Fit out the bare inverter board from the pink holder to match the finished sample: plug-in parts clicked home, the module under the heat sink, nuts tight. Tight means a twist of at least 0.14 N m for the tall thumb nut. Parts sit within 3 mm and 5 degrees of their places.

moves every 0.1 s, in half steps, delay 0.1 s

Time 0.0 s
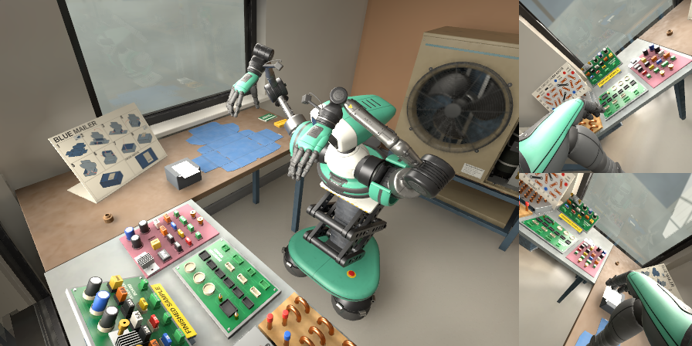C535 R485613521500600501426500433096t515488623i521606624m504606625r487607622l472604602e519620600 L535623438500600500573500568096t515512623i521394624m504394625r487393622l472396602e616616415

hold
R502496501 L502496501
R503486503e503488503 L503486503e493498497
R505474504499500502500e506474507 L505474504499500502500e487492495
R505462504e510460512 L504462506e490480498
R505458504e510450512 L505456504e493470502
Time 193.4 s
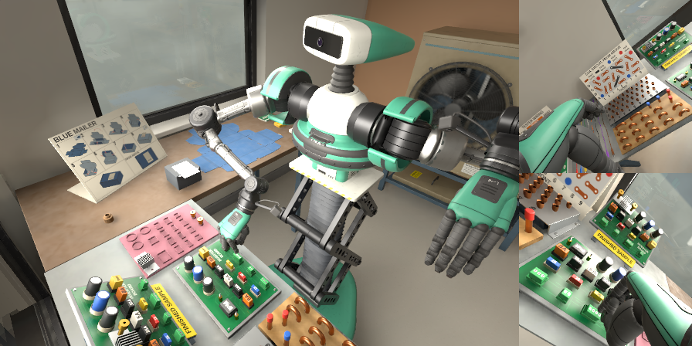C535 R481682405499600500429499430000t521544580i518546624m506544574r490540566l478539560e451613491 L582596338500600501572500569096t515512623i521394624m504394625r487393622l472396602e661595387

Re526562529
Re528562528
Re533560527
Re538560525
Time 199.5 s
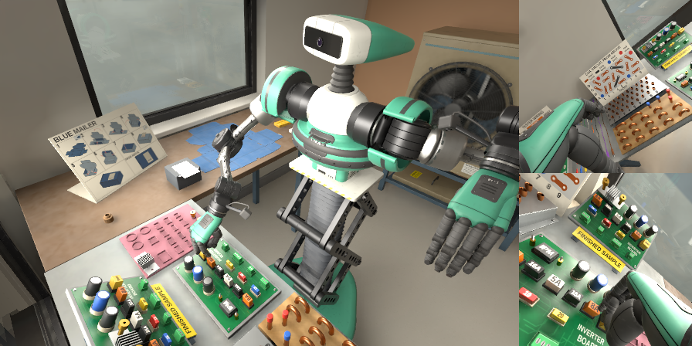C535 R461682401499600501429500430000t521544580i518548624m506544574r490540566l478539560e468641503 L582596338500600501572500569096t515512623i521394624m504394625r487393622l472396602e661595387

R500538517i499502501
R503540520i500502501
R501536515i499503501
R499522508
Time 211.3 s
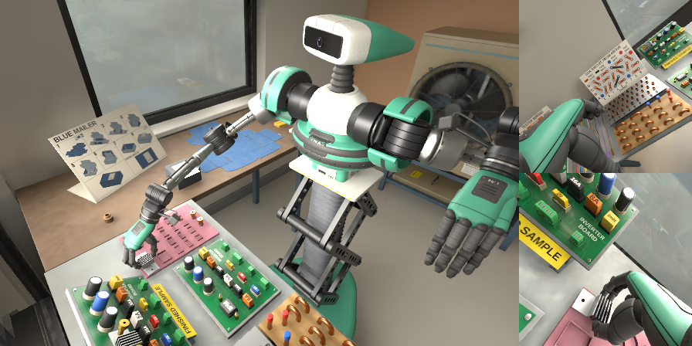C535 R408691403500600501433501426038t515519625i524572625m506572625r490540566l478539560e461632497 L582597338500600501572500569096t515512623i521394624m504394625r487393622l472396602e661595387

Rt500504500m500499500r500500499l501500499
Rt500508498i500498499m500498499r500500497l501500497
R500496500m500497499
R502470501t500507499i499496500m500496499r500500497l501500497
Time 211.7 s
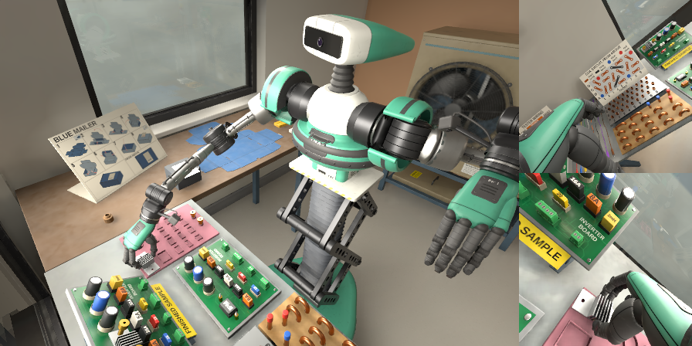C535 R408691403500600501433501426036t515521624i524572625m506572625r490540564l479539558e461632497 L582597338500600501572500569096t515512623i521394624m504394625r487393622l472396602e661595387

R505438498m500495499r500500497l501500497
R513416494r500500497
R524412488i500496499m500496499r500500497l500501498
R543420476
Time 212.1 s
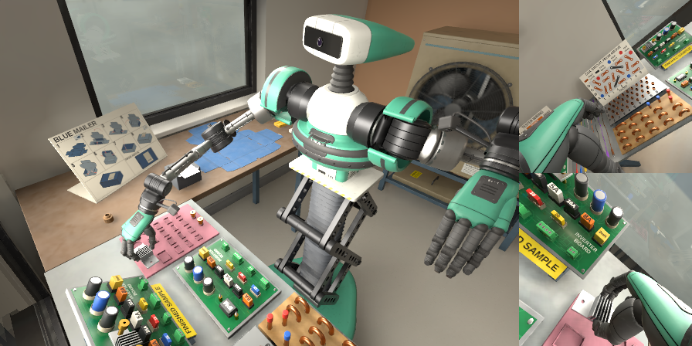C535 R410679402499600501433500426036t515520624i523572626m506572625r490540561l479539555e459630498 L582596338500600501572500569096t515512623i521394624m504394625r487393622l472396602e661595387

R565434464
R586458453500502500500t501508499r500501498l500501499e502500473
R597480447e509508465
R605494443500502500500e516514457
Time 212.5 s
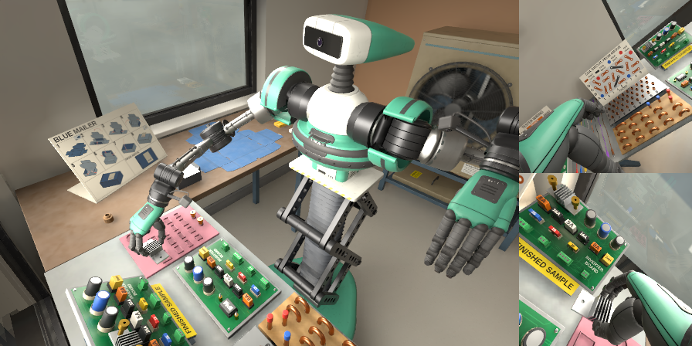C535 R426667393499600501432500427036t515520624i524571625m506572625r490541558l479541553e459629494 L582597338500600501572500569096t515512623i521394624m504394625r487393622l472396602e661595387

R605496443500502500500r499501499l500501499
R605498443500504500500
R605500443
R607500444500502500500
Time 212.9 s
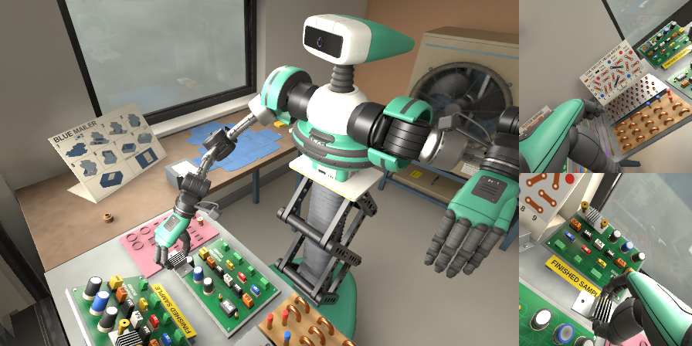C535 R447667381499600500430500428036t515520625i524571625m506572625r490542557l478542552e464633483 L582597338500600501572500569096t515512623i521394624m504394625r487393622l472396602e661595387

R604498445500502500500
R604502445500502500500
R599512447500502500500e540506440
R585530455498502499500e538508450
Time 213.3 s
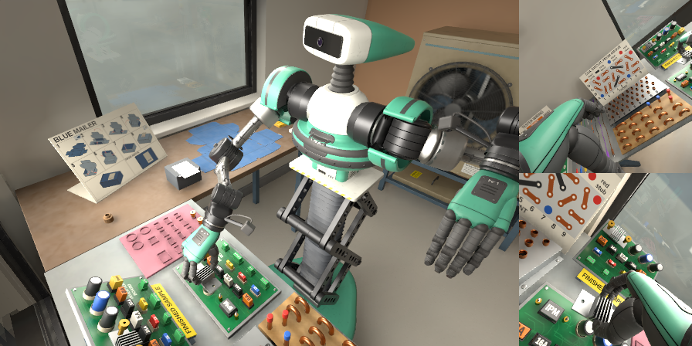C535 R468667369499600500429499429036t515520625i524571625m506572625r490542557l478542552e472635470 L582597338500600501572500569096t515512623i521394624m504394625r487393622l472396602e661595387

R567546463
R543558478
R521560489500502500500
R507540498
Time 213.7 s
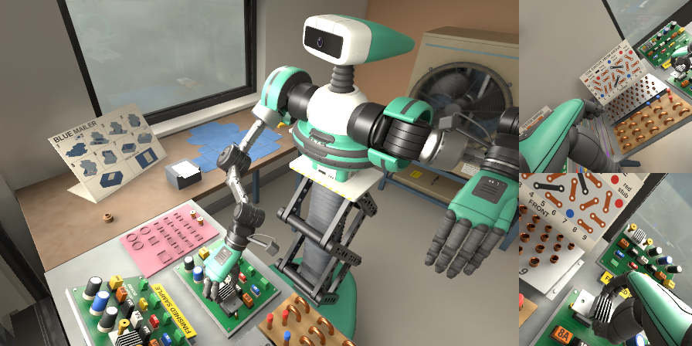C535 R478678364499600500428499430036t515520625i524571625m506572625r490542557l478542552e478638465 L582597338500600501572500569096t515512623i521394624m504394625r487393622l472396602e661595387

R502516501
hold
hold
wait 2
R498502499497502501500
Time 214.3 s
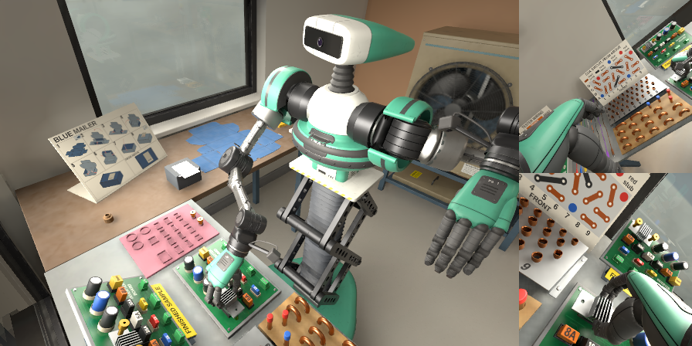C535 R478680364499600500428499430036t515520625i524571625m506572625r490542557l478542552e479639465 L582597338500600501572500569096t515512623i521394624m504394625r487393622l472396602e661595387

R498506499495504502500
R500508500496504500500
R500510500
R500512500
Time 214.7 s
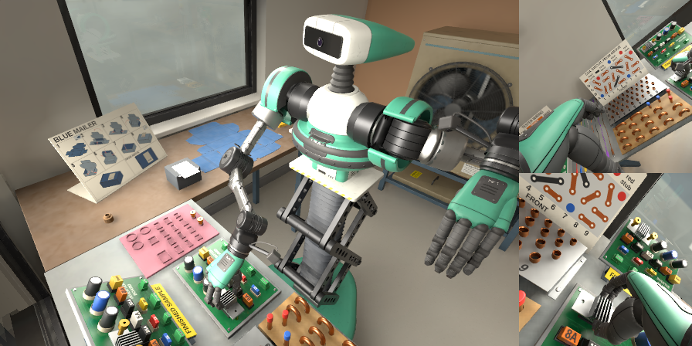C535 R478681364498600497427497432036t515520625i524571625m506572625r490542557l478542552e479639466 L582597338500600501572500569096t515512623i521394624m504394625r487393622l472396602e661595387

R500514500
R500512500
R500510500
R500506500
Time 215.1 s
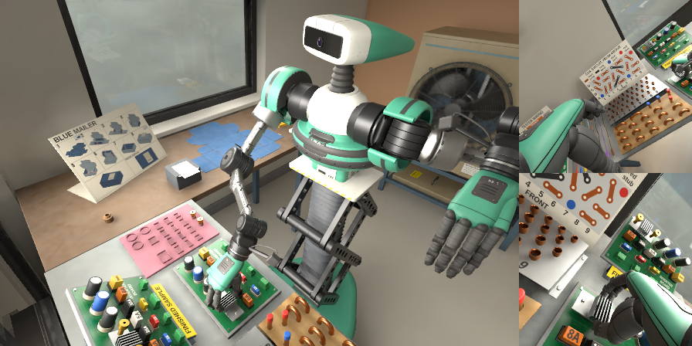C535 R478684364498600497427497432036t515520625i524571625m506572625r490542557l478542552e480640466 L582597338500600501572500569096t515512623i521394624m504394625r487393622l472396602e661595387

hold
hold
R500494500
R500486500
R500482500497500501500
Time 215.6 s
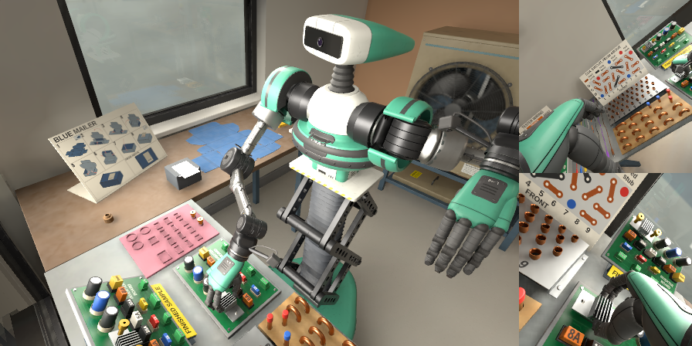C535 R478684364498600497427497432036t515520625i524571625m506572625r490542557l478542552e480640466 L582597338500600501572500569096t515512623i521394624m504394625r487393622l472396602e661595387

R502482501496500500500
R502486501
hold
hold
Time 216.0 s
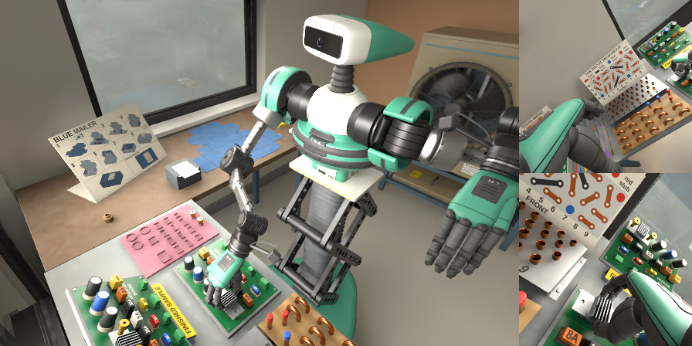C535 R478681364498600495427495432036t515520625i524571625m506572625r490542557l478542552e479640467 L582597338500600501572500569096t515512623i521394624m504394625r487393622l472396602e661595387

hold
R498500499502500494500
R498502499505498491500
R496504499
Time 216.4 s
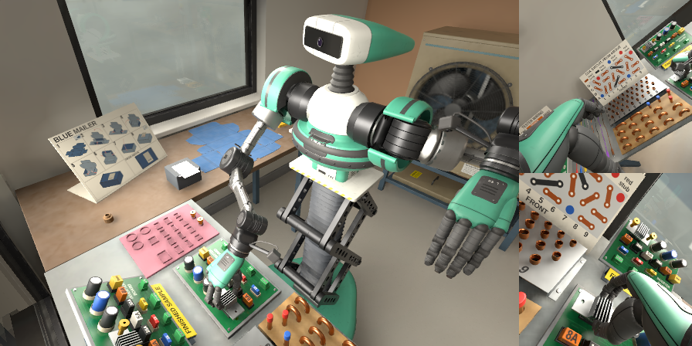C535 R478681364499600496427497432036t515520625i524571625m506572625r490542557l478542552e479640467 L582597338500600501572500569096t515512623i521394624m504394625r487393622l472396602e661595387

R498508499501500496500
R500512500
R500514500
R500512500
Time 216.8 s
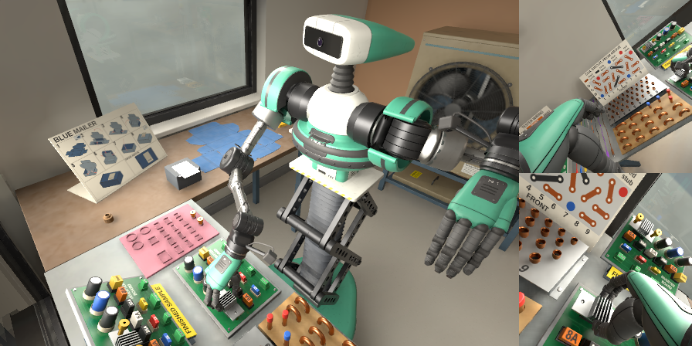C535 R478683363503600498427501432036t515520625i524571625m506571625r490542557l478542552e480640466 L582597338500600501572500569096t515512623i521394624m504394625r487393622l472396602e661595387

R500510500e497498501
R500506500
hold
hold
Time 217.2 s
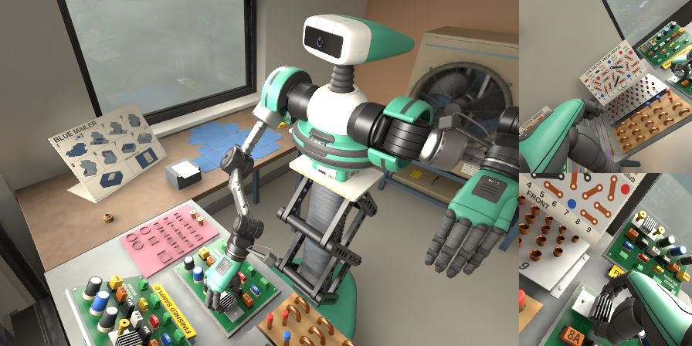C535 R478685363503600498427500432036t516520625i524571625m506571625r490542557l478542552e479640466 L582596338500600501572500569096t515512623i521394624m504394625r487393622l472396602e661595387

R500494500
R500486500
R499482502497500501500
R501482503497500503500
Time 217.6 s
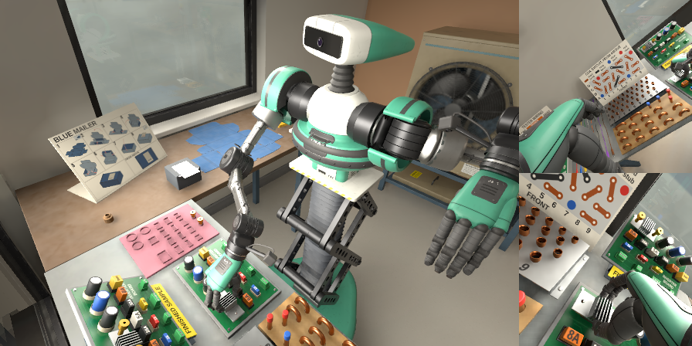C535 R478683363503600498427500432036t516520625i524571625m506571625r490542557l478542552e479640466 L582597338500600501572500569096t515512623i521394624m504394625r487393622l472396602e661595387

R501488503497500503500
hold
hold
hold
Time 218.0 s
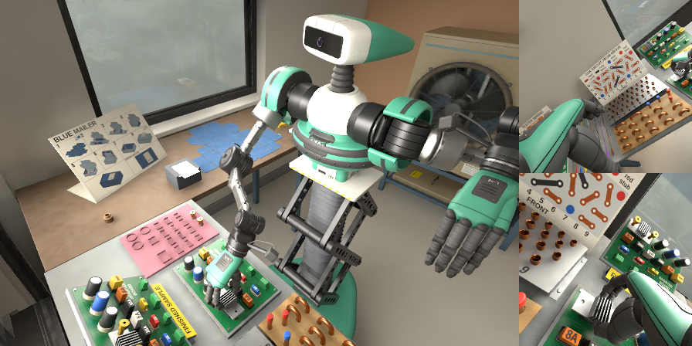C535 R478681364501600496427498432036t515520625i524571625m506571625r490542557l478542552e479640467 L582597338500600501572500569096t515512623i521394624m504394625r487393622l472396602e661595387

R498500499501500498500
R498502499503500497500
R498506499
R500510500
R500512500
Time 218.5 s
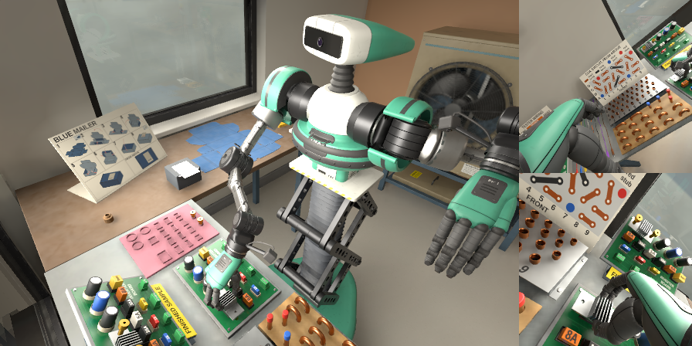C535 R477682363503600497427500432036t516520625i524571625m506571625r490542557l478542552e479640466 L582597338500600501572500569096t515512623i521394624m504394625r487393622l472396602e661595387

R500512500
R500512500
R500512500
hold
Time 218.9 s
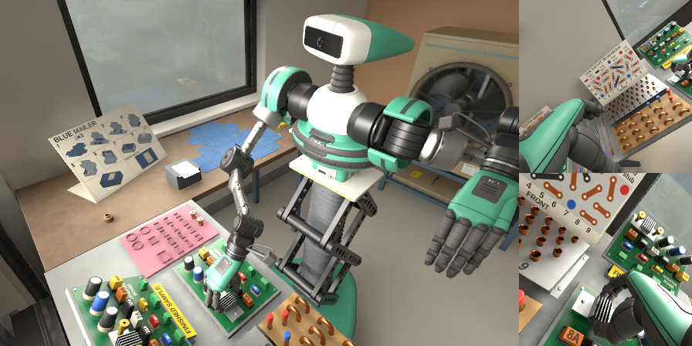C535 R478684363503600497427500432036t516520625i524571625m506571625r490542557l478542552e480640466 L582597338500600501572500569096t515512623i521394624m504394625r487393622l472396602e661595387

hold
hold
R500496500
R500486500
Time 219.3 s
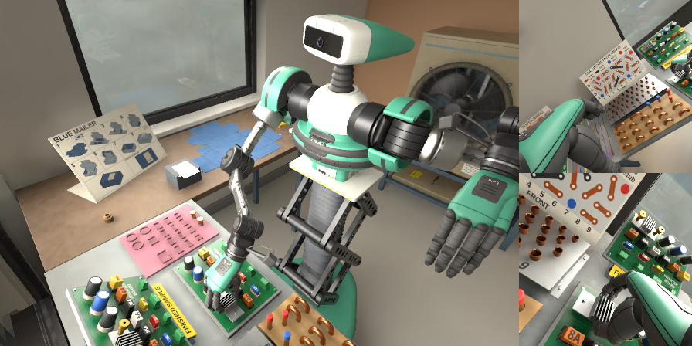C535 R478685363503600497427500432036t516520625i524571625m506571625r490542557l478542552e480640466 L582597338500600501572500569096t515512623i521394624m504394625r487393622l472396602e661595387

R500482500496500499500
R500484500494498498500
R499490502
hold
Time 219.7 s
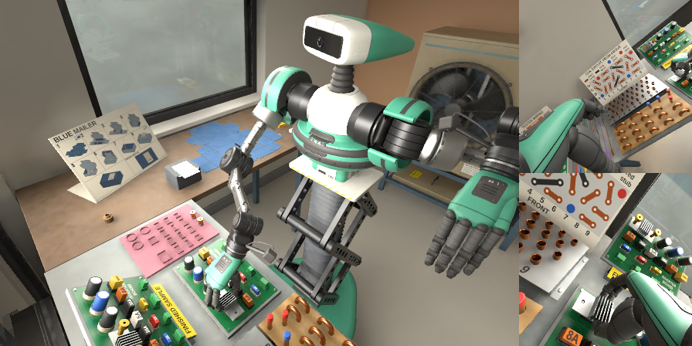C535 R478682363504600495427499431036t516520625i524571625m506571625r490542557l478542552e479640467 L582597338500600501572500569096t515512623i521394624m504394625r487393622l472396602e661595387

R500498500
hold
hold
R501500498503500497500
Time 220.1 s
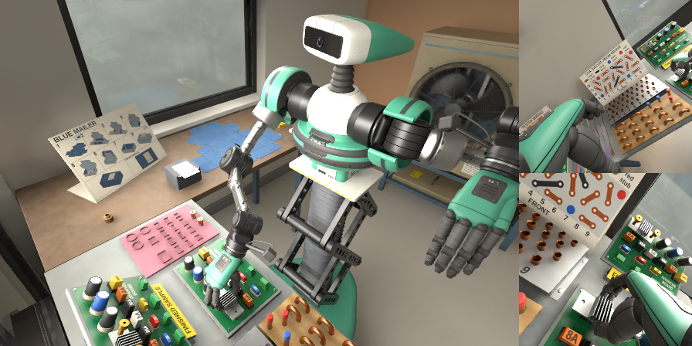C535 R478682363504600495428499431036t516520625i524571625m506571625r490542557l478542552e479640467 L582597338500600501572500569096t515512623i521394624m504394625r487393622l472396602e661595387

R499502497508498495500
R499506497
R499508497
R500510500i500497500m500498500r500501500
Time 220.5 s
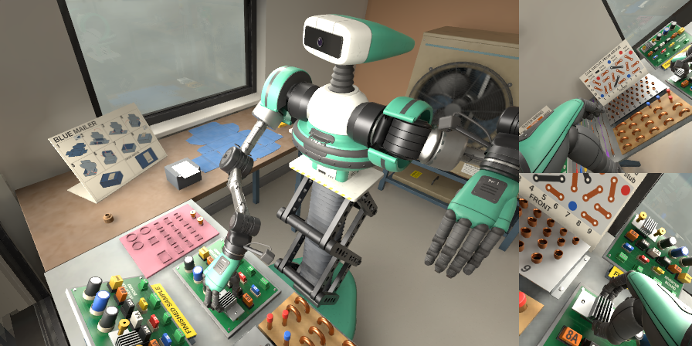C535 R478683363506600499428504431036t516520625i524571625m506571625r490542557l478542552e479639466 L582597338500600501572500569096t515512623i521394624m504394625r487393622l472396602e661595387

R500512500
R499514502
R500512500
hold
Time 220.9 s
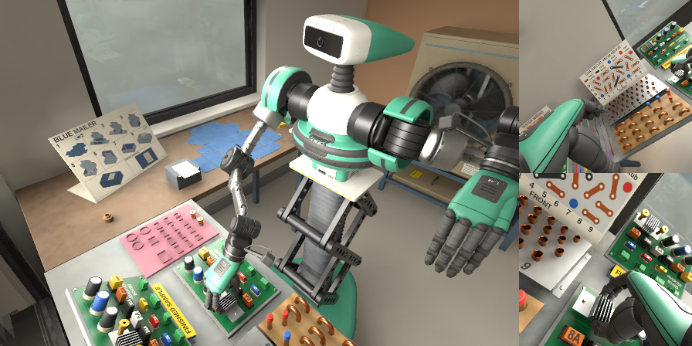C535 R478685363506600498428503431036t516520625i524571626m506571625r490542557l478542552e480640466 L582596338500600501572500569096t515512623i521394624m504394625r487393622l472396602e661595387

hold
hold
R500506500
hold
R500506500
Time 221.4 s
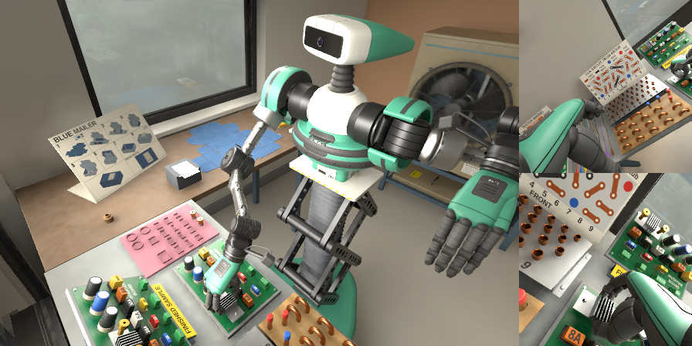C535 R478686363506600498428503430036t516520625i524571626m506571625r490542557l478542552e480640466 L582596338500600501572500569096t515512623i521394624m504394625r487393622l472396602e661595387

R500506500
hold
R500506500
hold
hold
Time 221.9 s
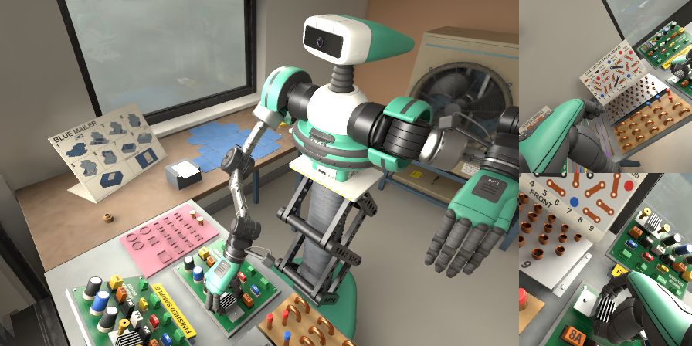C535 R478686363506600498428503430036t516520625i524571626m506571625r490542557l478542552e480640466 L582596338500600501572500569096t515512623i521394624m504394625r487393622l472396602e661595387

hold
Rt500504500i500499500m500499500
R500506500t501500500i500499500m500499500
Rt500499500i500501500m500501500
R499498502t500499500i500502500m500502500
R497472507t500498500i500503500m500503500e485492505
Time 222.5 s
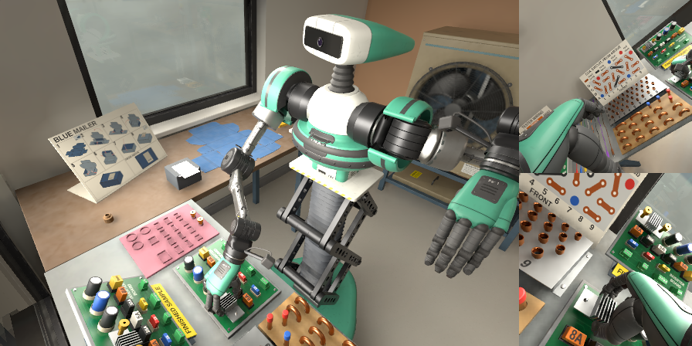C535 R478687363506600499428503431039t516518625i524572626m506572626r490542557l478542552e480640466 L582597338500600501572500569096t515512623i521394624m504394625r487393622l472396602e661595387

R492448521t500497500i500503500m500503500
R483448545499500502500t500495500i500506500m500506500r500499502l500499502
R473464571t499497500r500498504l501497503
R464482591501500503500r500497504l501498503
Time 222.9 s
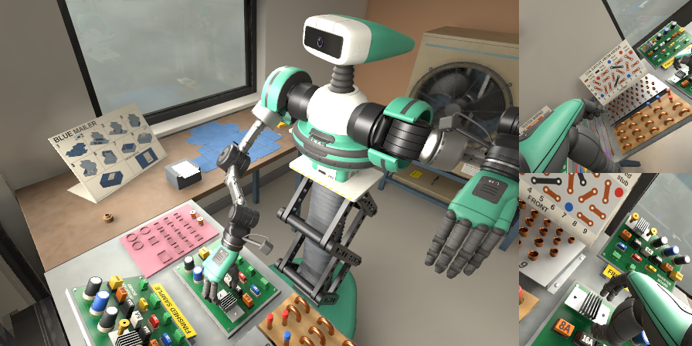C535 R476679369505600498428502431048t516515625i524578626m506578626r490541559l478541553e476639469 L582597338500600501572500569096t515512623i521394624m504394625r487393622l472396602e661595387

R461492599r500499505l500500502
R458498602502498501500r500500504l500500502e463496599
R459500602502498501500r500501504e466490603
R457500603503500503500r500500502l500500502e470484604
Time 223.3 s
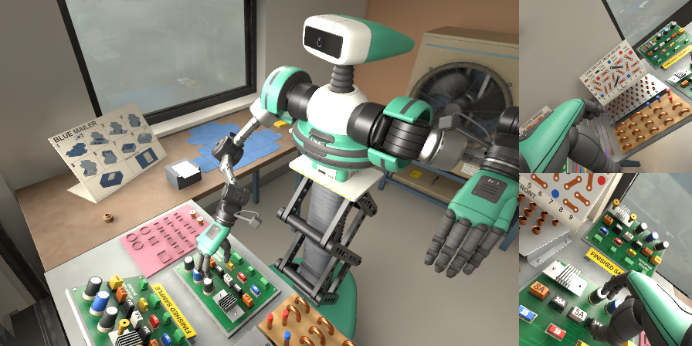C535 R468677388504600498428502430050t515514625i524579626m506579626r490540564l478539557e469641488 L582596338500600501572500569096t515512623i521394624m504394625r487393622l472396602e661595387

R459500602r500500501e478480605
R459500602l501500502e481470606
R459500602502500501500e485460608
R459500602501500503500e488450607
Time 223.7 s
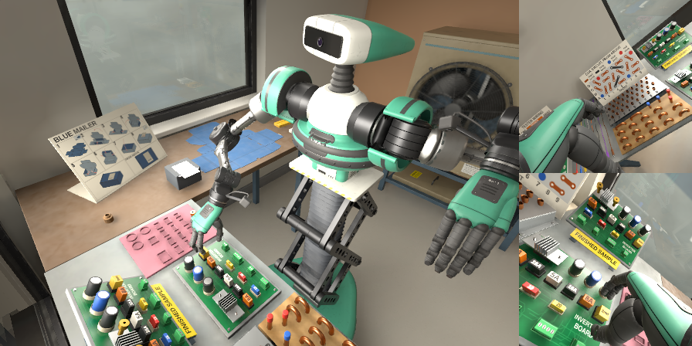C535 R460677409503600499428501430050t515514625i524579626m506579626r490540566l479539559e465636509 L582596338500600501572500569096t515512623i521394624m504394625r487393622l472396602e661595387

R460500600
R460500600501498503500
R458500600
R460506596502500501500
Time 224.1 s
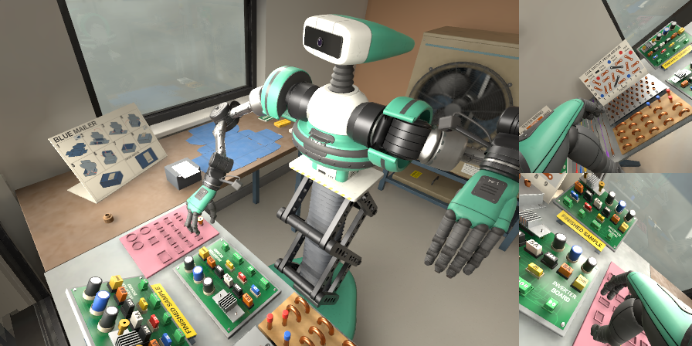C535 R452677430501600499429500430050t515514625i524579626m506579626r490540566l479539559e463625531 L582597338500600501572500569096t515512623i521394624m504394625r487393622l472396602e661595387

R465512587502502501500
R473526567
R481536544502500501500
R490528522
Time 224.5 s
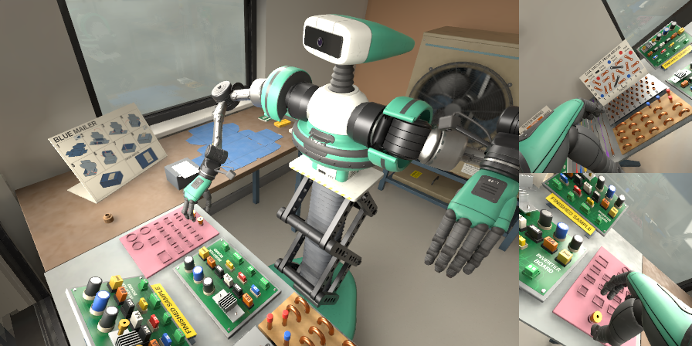C535 R446680446500600500429500430050t515514625i524579626m506579626r490540566l479539559e464607545 L582596338500600501572500569096t515512623i521394624m504394625r487393622l472396602e661595387

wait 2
R500500500
hold
R500506500t500506500i500494500m500494500
R500516500t500512500i500488500m500488500
